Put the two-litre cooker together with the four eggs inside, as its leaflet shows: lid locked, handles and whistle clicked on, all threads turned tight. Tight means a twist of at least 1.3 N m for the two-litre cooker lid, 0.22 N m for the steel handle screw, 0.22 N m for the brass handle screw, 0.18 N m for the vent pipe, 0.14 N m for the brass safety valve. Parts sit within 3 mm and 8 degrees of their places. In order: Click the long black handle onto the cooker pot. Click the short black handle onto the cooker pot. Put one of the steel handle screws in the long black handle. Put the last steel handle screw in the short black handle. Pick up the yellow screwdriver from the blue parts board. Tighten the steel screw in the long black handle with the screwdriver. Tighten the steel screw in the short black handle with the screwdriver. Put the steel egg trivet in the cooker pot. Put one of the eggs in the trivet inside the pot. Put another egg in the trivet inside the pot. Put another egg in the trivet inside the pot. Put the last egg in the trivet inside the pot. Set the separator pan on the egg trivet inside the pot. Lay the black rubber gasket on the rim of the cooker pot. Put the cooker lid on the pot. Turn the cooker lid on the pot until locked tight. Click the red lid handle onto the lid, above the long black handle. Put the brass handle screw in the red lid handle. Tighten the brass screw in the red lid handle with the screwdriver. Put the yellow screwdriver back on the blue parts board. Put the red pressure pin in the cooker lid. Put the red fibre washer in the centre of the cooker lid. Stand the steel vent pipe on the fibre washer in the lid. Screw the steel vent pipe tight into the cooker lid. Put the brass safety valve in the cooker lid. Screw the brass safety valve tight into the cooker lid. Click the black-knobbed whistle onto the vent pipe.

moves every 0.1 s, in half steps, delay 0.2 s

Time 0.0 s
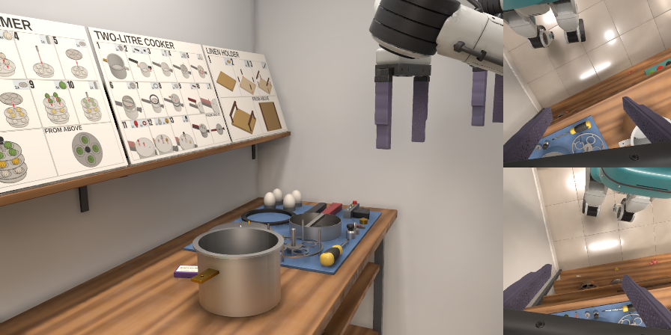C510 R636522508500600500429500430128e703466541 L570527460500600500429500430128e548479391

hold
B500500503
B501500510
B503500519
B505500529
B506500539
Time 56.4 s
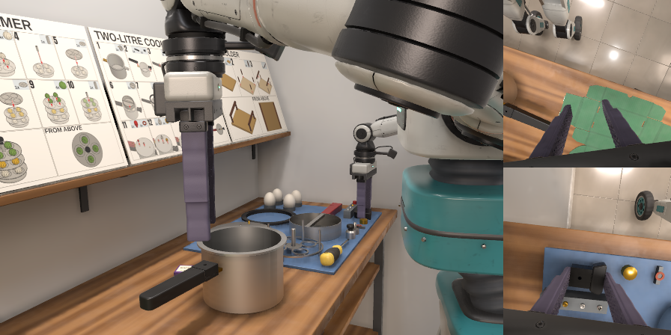C510 R588601600500600500452500413058e644514553 L483540374500600500500500400055e523493313

hold
hold
hold
hold
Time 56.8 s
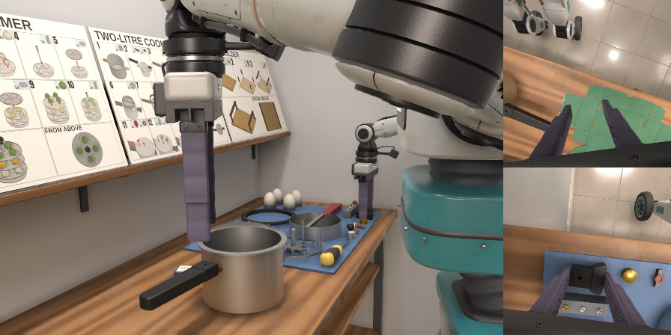C510 R589601599500600500451500413068e645514553 L483540374500600500500500400055e523493313

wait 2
R500492500
R500482500500502500500
R502474500500514500500
R502470502500530500475
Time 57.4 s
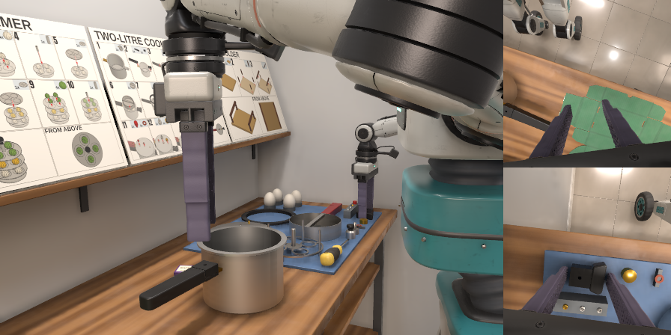C510 R589600599500600500452500413071e645514553 L483540374500600500500500400055e523493313

R503472504500554500500
R503476504500574500500e502506498
R503480504500588500500e502508498
R503484504500596500500e502506498
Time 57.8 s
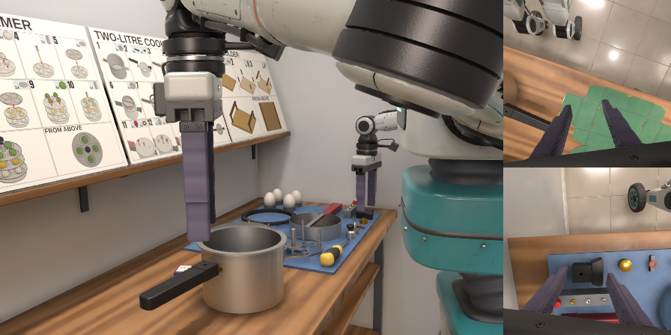C510 R590594600500600500433500426062e647513552 L483540374500600500500500400055e523493313

R503484504500598500500e500502500
R501484506500596500500e500500500
R503486504498590500500e496504503
R501488504500578500500e498506500
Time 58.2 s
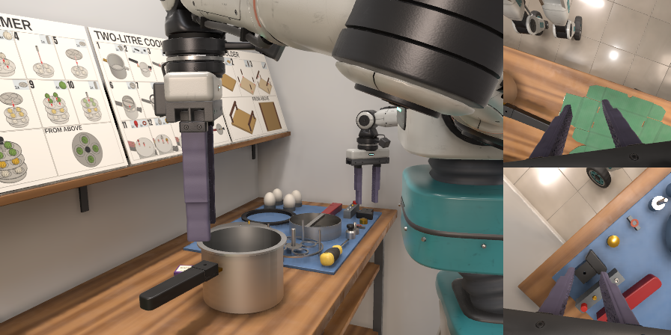C510 R590590600500600500401500487046e647515551 L483540374500600500500500400055e523493313

R501492504500554500500
R502494502500532500500
R500496500500516500500
R500500500
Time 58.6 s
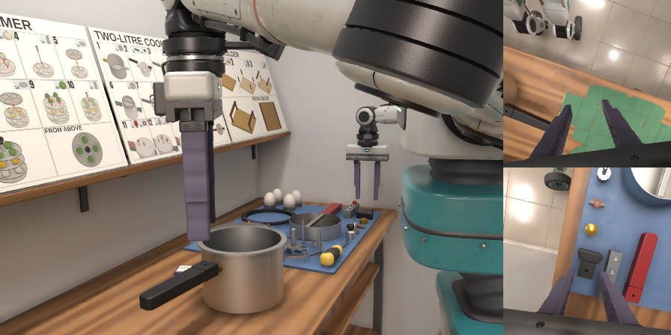C510 R591588601500600500409500542046e647515552 L483540374500600500500500400055e523493313

hold
hold
R500508500
R500516500
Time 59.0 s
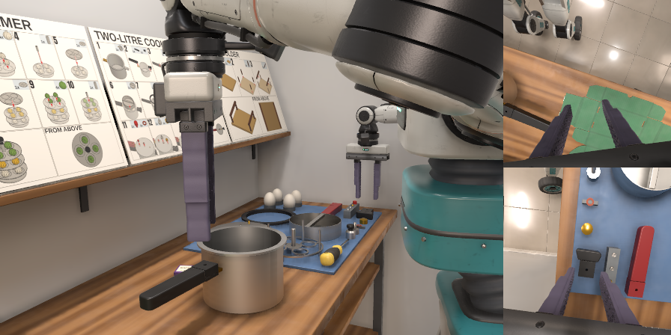C510 R591587601500600500413500549046e647515552 L483540374500600500500500400055e523493313

R500528500
R502538500500498500500
R502540500
R500536500
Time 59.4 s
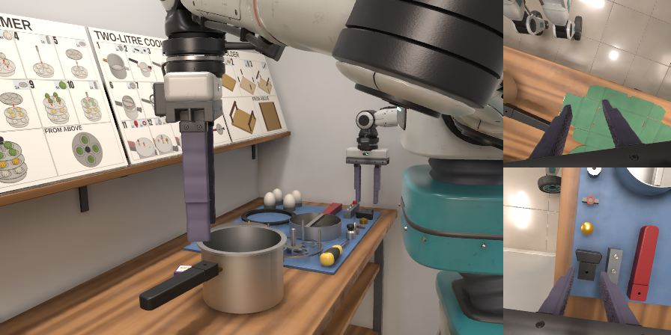C510 R591592601500600500412500548046e646515552 L483540374500600500500500400055e523493313

R500530500
R500522500
R500514500e498508500
R500510500
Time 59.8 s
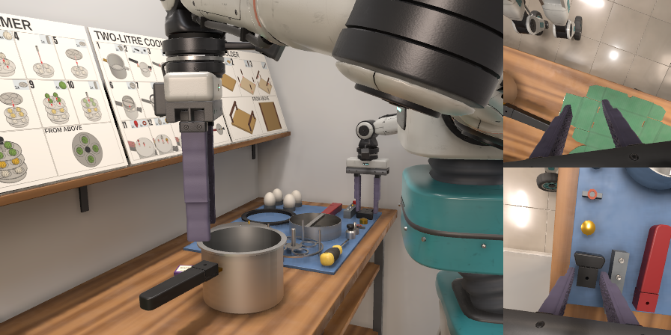C510 R591599601500600500412500548046e646515553 L483540374500600500500500400055e523493313

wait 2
R500500500500500500460
R500500500500500500460
R500500500500500500460
hold
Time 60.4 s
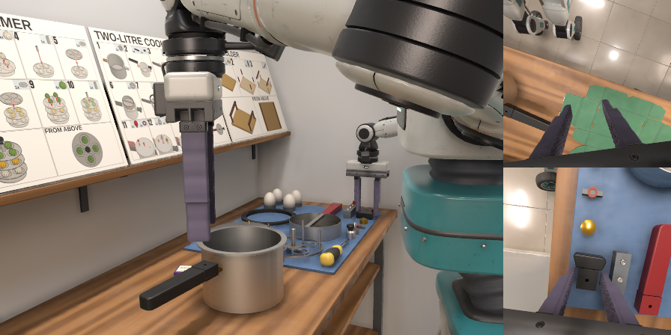C510 R591601601500600500412500548046e645516553 L483540374500600500500500400055e523493313

R500500498500500500466
hold
R500500500
hold
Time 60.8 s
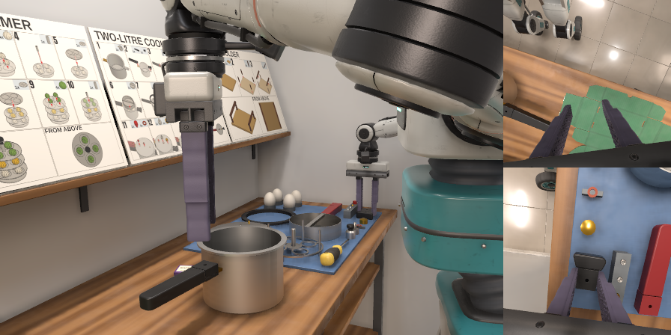C510 R591601601500600500412500548033e645516553 L483540374500600500500500400055e523493313

hold
R500490500
R498476498
R495458491500492500500
R487446478500482500500
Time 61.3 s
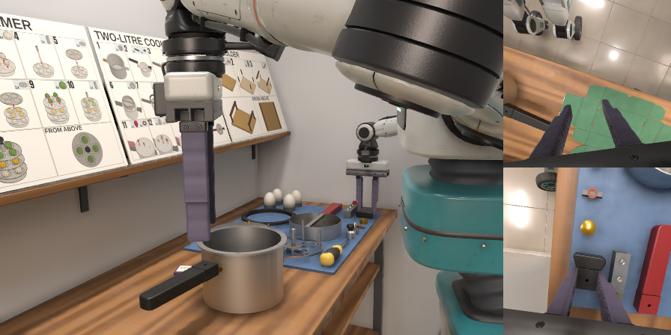C510 R591600601500600500412500548033e646516552 L483540374500600500500500400055e523493313

R473446453500466500500
R458452429500450500500e505502495
R445464409500434498500e500502500
R435474398498424498500e489494510
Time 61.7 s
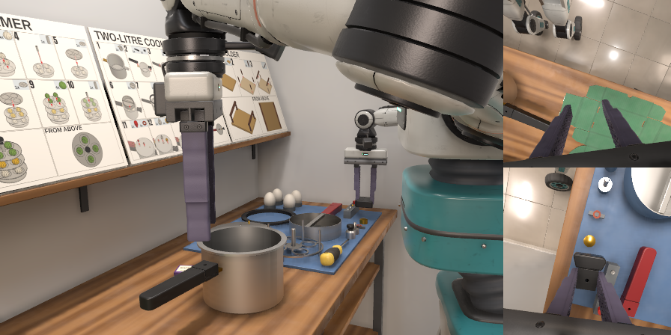C510 R586589594500600501405499530033e648515551 L484540374500600500500500400055e523493313

R432478390498420500500e478488517
R432478388498418500500e471490522
R434478388498418500500e457492528
R432478390496418501500e442484536
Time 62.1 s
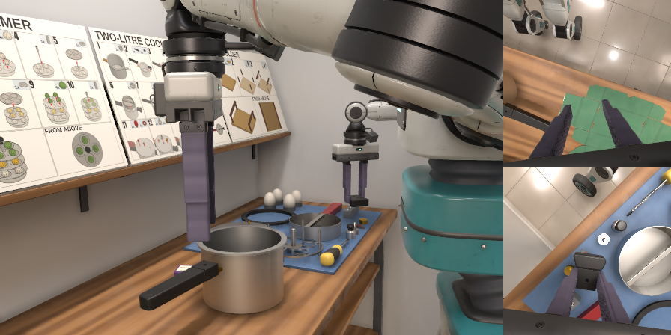C510 R573583572500600501404500474033e646514552 L483540374500600500500500400055e523493313

R432478390496418501500e427482540
R432478388498420500500
R432476390500420500500
R432478390498418500500
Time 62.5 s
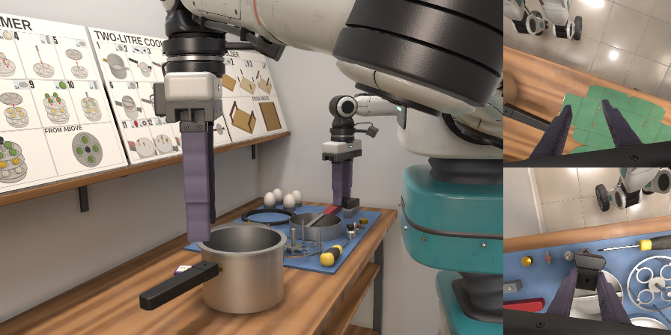C510 R558578548500600501437501422033e635511560 L483540374500600500500500400055e523493313

R430478391498418500500
R432478388498420500500
R432478388498420500500
R432476390498420500500
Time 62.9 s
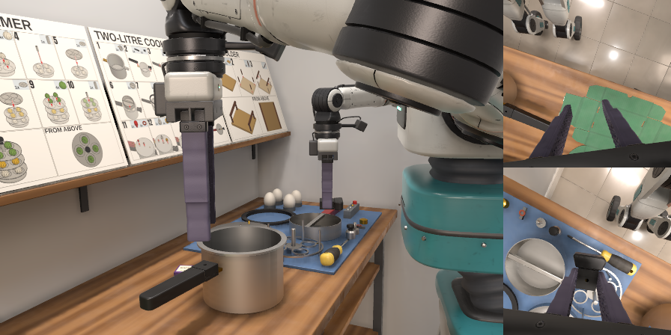C510 R544573524500600501494501400033e608503568 L484540374500600500500500400055e523493313

R430476391498420500500e357460461
R432478390498420500500e365462446
R437484398498426500500e383474440
R446490413498438500500e405486440
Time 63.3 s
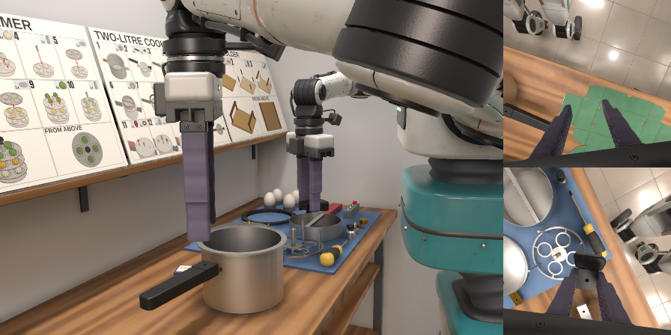C510 R529568500500600501552501415033e575494563 L483540374500600500500500400055e523493313

R459496439498456500500e437494456
R475498463498472502500
R488500484498488502500
R495500495
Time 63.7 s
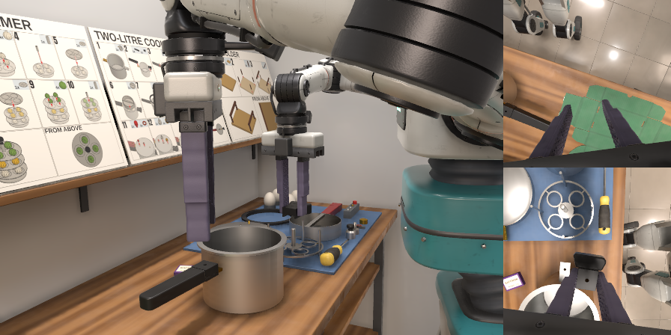C510 R519566484501600501582500443033e553490550 L483540374500600500500500400055e523493313

hold
R498500500500500500500
hold
hold
R493500505
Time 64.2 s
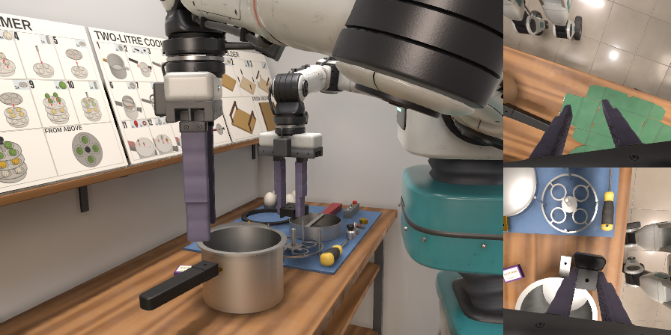C510 R518566482500600500584500446033e552490549 L483540374500600500500500400055e523493313

R484500512
R471504522
R463508527
R463514525500502500500
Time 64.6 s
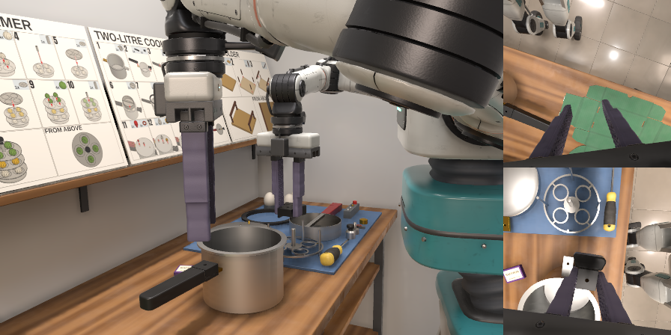C510 R517566483500600500584500446033e552491549 L483540374500600500500500400055e523493313

R469524521
R482532513
R493536505
R498528502
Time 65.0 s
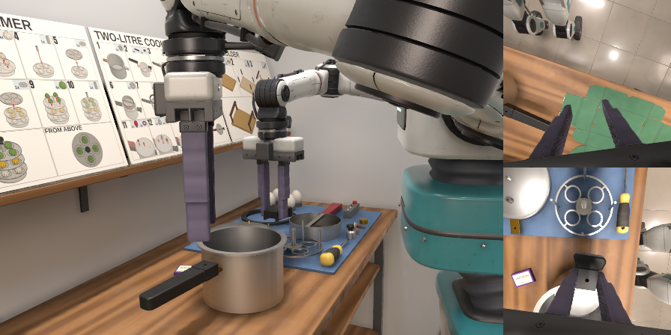C510 R509570489501600500583499445033e552493550 L483540374500600500500500400055e523493313

R498518500
R500510500
hold
hold
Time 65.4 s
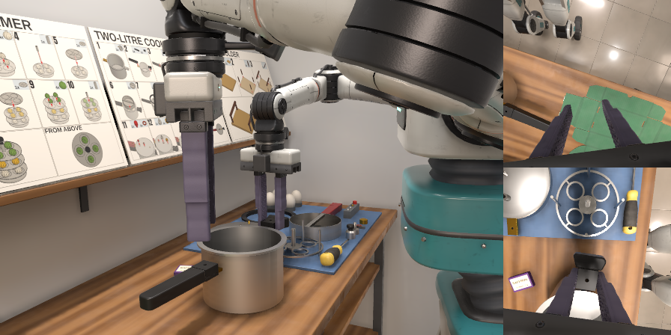C510 R508576489500600500584500445033e551496550 L483540374500600500500500400055e523493313

hold
R500502500
R500504500
R500510500e500498500
R500514500
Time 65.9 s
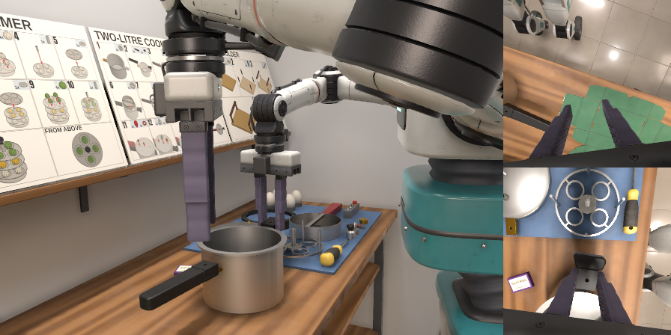C510 R508577489500600500584500445033e551497550 L483540374500600500500500400055e523493313

R498516500
R500518500498500500500
R500518500
R500516500
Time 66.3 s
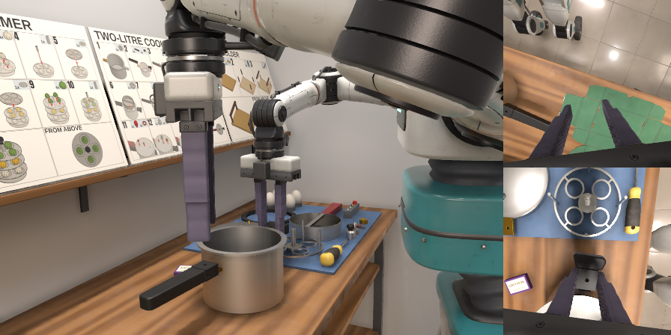C510 R508580489500600500584500445033e551497549 L483540374500600500500500400055e523493313

R500516500
R500520500
R500522500
R500524500
